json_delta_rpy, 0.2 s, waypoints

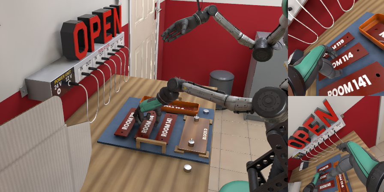R 557 -177 318, 29 87 -39, 86 -42 -31, 96, tips 15 -12 123, 21 106 124, 4 106 125, -13 107 122, -28 104 102. L 582 163 31, 3 0 -100, -100 1 -3, 48, tips 15 -15 124, 24 -78 126, 6 -78 125, -10 -40 62, -21 -39 56. Base. Camera 360 1083 633, 23 -86 -45, -96 -26 2

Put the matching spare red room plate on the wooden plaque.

{"right": {"position": {"x": -0.2, "y": 0.0, "z": 0.1}}, "left": {"position": {"x": -0.3, "y": 0.2, "z": 0.4}, "grip": 0.35, "thumb": {"thumb_x": 0.9, "thumb_y": -9.2, "thumb_z": -1.0}, "index": {"index_x": -0.4, "index_y": 5.2, "index_z": -0.4}, "middle": {"middle_x": 0.0, "middle_y": 5.3, "middle_z": -1.0}, "ring": {"ring_x": 0.0, "ring_y": 0.0, "ring_z": -2.5}, "little": {"little_x": 0.0, "little_y": 0.0, "little_z": -1.8}}, "base": {"forward": 0.2, "left": 0.0, "turn_left": 0.0}}
